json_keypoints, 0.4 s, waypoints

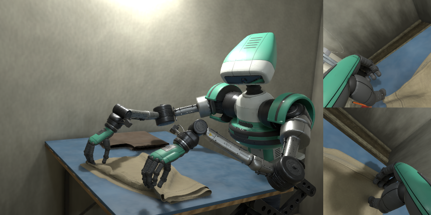R 730 -196 820, -1 -1 -100, 100 0 -1, 29, tips 15 24 125, 21 69 125, 4 69 125, -13 69 121, -28 72 110. L 699 204 864, 22 0 -98, -98 0 -22, 30, tips 15 -25 124, 21 -69 125, 4 -69 126, -12 -69 121, -27 -72 109. Base. Camera 1229 1118 1270, -51 -85 -15, -86 50 5
{"right": {"points": [731.2, -195.0, 939.9, 705.8, -195.7, 820.1, 755.1, -195.7, 819.8], "thumb": [15.0, 24.4, 124.6], "index": [21.2, 68.8, 125.2], "middle": [4.2, 68.7, 125.3], "ring": [-12.5, 69.4, 121.4], "little": [-27.5, 72.1, 109.5]}, "left": {"points": [672.6, 204.1, 981.6, 674.4, 204.3, 859.1, 723.0, 204.5, 869.9], "thumb": [15.2, -24.6, 124.2], "index": [21.3, -69.4, 125.2], "middle": [4.0, -69.3, 125.6], "ring": [-12.5, -69.2, 121.1], "little": [-27.1, -71.7, 109.5]}, "base": [0.0, 0.0, 0.000]}

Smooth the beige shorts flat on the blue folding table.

{"right": {"points": [735.2, -195.0, 938.3, 709.4, -195.7, 818.5, 759.5, -195.6, 818.2], "thumb": [14.9, 24.6, 124.6], "index": [21.2, 69.3, 125.4], "middle": [4.2, 69.8, 125.1], "ring": [-12.5, 69.5, 121.3], "little": [-27.4, 71.4, 109.5]}, "left": {"points": [672.9, 204.1, 981.4, 674.6, 204.3, 858.9, 723.2, 204.5, 869.6], "thumb": [15.0, -24.4, 123.9], "index": [21.3, -69.5, 125.2], "middle": [4.0, -69.4, 125.5], "ring": [-12.4, -69.3, 121.1], "little": [-27.0, -71.9, 109.5]}}
